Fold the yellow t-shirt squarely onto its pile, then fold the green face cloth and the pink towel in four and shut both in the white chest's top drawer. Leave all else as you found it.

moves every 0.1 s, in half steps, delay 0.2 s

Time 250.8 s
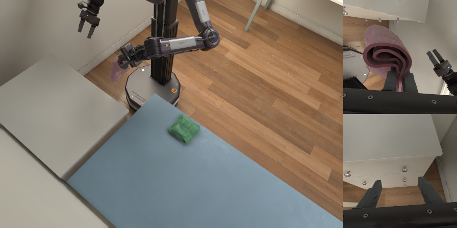C560 R384744520460574446420500560070e373661621 L447727464440567544446426540010e556684461

B499494498
hold
hold
hold
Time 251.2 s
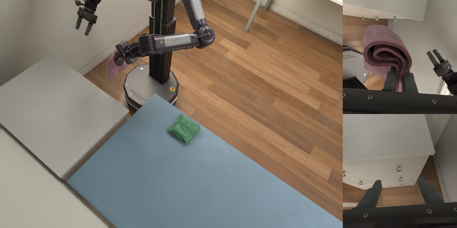C560 R381744523460574447420500560070e371661625 L444727466441567545447426540010e553684463

hold
hold
hold
hold
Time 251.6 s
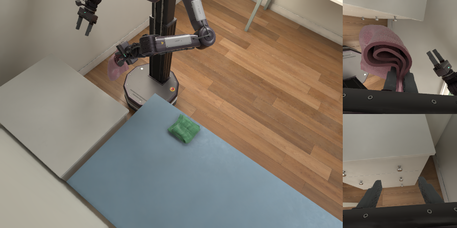C560 R381744523460574447420500560070e372661625 L444727466441567545447426540010e553684463

hold
hold
hold
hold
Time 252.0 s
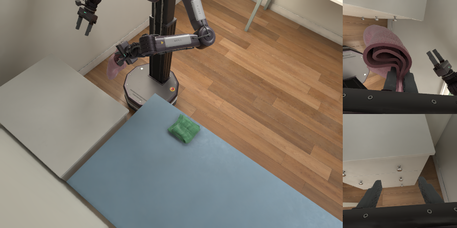C560 R381744523460574447420500560070e372661625 L444727466441567545447426540010e553684463

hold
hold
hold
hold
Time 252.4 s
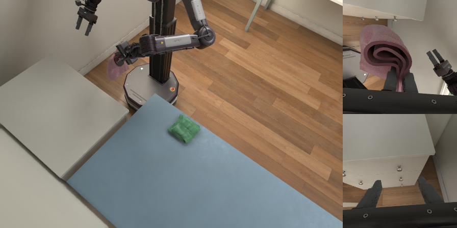C560 R381744523460574447420500560070e372661625 L444727466441567545447426540010e553684463

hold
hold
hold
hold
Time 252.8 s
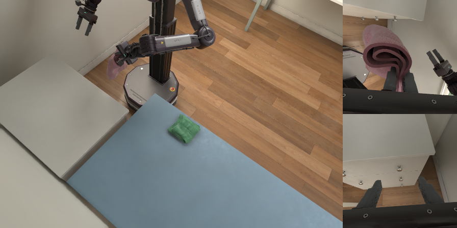C560 R381744523460574447420500560070e372661625 L444727466441567545447426540010e553684463

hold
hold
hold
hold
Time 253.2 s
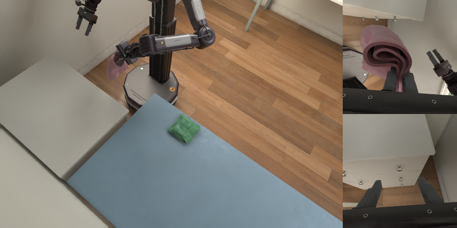C560 R381744523460574447420500560070e372661625 L444727466441567545447426540010e553684463

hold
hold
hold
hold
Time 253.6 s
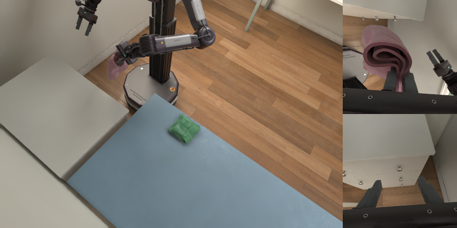C560 R381744523460574447420500560070e372661625 L444727466441567545447426540010e553684463

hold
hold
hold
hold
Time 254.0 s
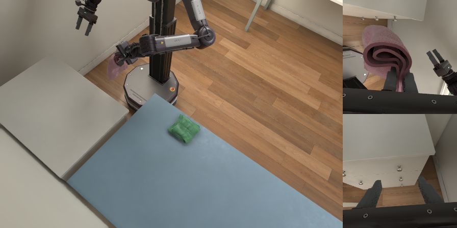C560 R381744523460574447420500560070e372661625 L444727466441567545447426540010e553684463

R502500501
R502504501
R502508501e500512500 Le498508496
R503514502e500516500 Le498514496
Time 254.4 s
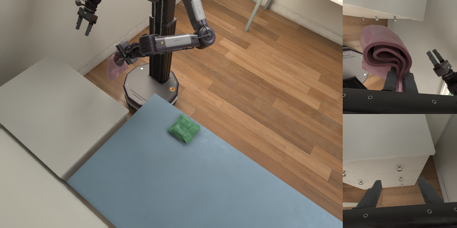C560 R381745523459574447420500560070e372662625 L444727466441567545447426540010e553684463

R503518502e498520499 L502496501e497516494
R502522501e498524499 Le497518494
R501526503e500528500 Le495522492
R501528503e500532500 Le495524492
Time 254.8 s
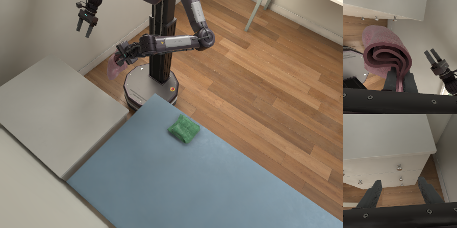C560 R381749523460574447420500560070e371666625 L444727466441567545447426540010e553687462

R503532502e500536500 Le496526491
R503536502e500540500 Le494528490
R502538501e500540500 Le493530489
R502540501e498542499 L502496501e492532490
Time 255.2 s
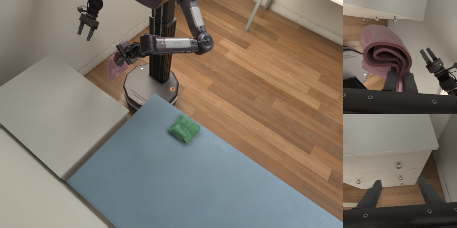C560 R381757523460574447420500560070e372674625 L444727466441567545447426540010e553693461

R502540501e501542498 Le492532490
R503542502e501544498 Le492528490
R502542504e501544498 Le490526489
R502542501e501542498 Le490528489
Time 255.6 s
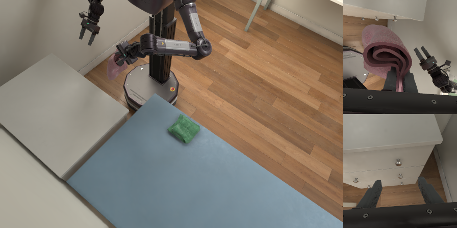C560 R381767523460574447420500560070e372683625 L444727466441567544447426540010e552699459

R502540501e501542498 Le490528489
R502538501e500542500 Le490528489
R501536503e500540500 Le491526488
R501534503e498538499 Le492522486
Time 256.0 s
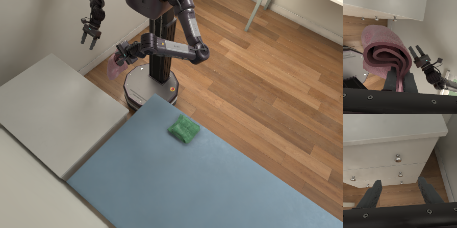C560 R381775523460574447420500560070e372692625 L444727466440567544447426540010e550706457

R502532501e498536499 L502500504e492520486
R503528502e498532499 Le494518487
R503522502e498526499 Le494512490
R502518501e500522500 L502498501e495508492
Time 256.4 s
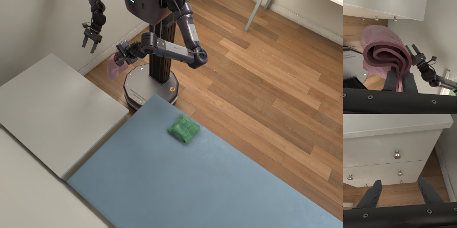C560 R381783523460574447420500560070e372700625 L444727466441567544447426540010e549710454

R502516501e500518500 L502500501e497506494
R502512501
R501506503
hold
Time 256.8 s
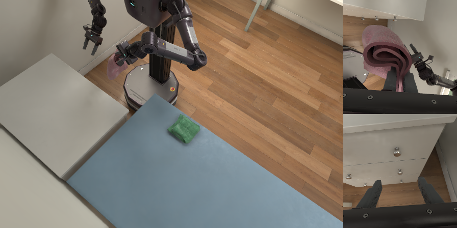C560 R381786523460574447420500560070e371703625 L444727466441567545447426540010e549711453

hold
hold
hold
hold
hold
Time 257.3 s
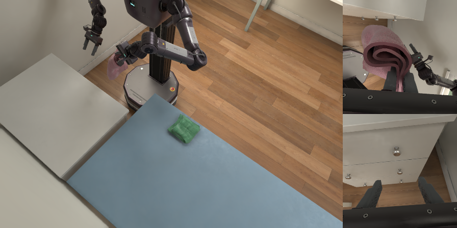C560 R381787523460574447420500560070e372703625 L444727466441567545447426540010e549711453

hold
hold
hold
hold
